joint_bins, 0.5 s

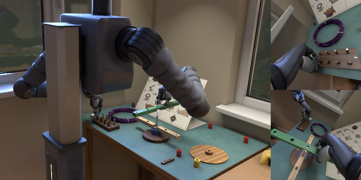R joints 43 14 -51 87 74 -83 -33, 443 36 164, -25 0 -97, 1 100 -1, 11, tips 16 29 124, 16 64 125, 6 45 63, -10 43 56, -22 42 51. L joints -45 14 14 133 0 -57 33, 266 356 61, 0 0 -100, -88 -47 0, 10, tips 15 -29 124, 15 -64 126, 6 -44 75, -10 -40 67, -21 -39 60. Torso joints 778. Base. Camera -588 -953 658, 63 73 -28, 76 -64 4

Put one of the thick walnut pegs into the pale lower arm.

124 130 127 126 127 131 123 0 128 128 128 128 128 128 128 128 128 128 128 128 128 128 128 129 126 125 119 124 137 131 26 128 128 128 128 128 128 128 128 128 128 128 128 128 128 128 127 128 128 128
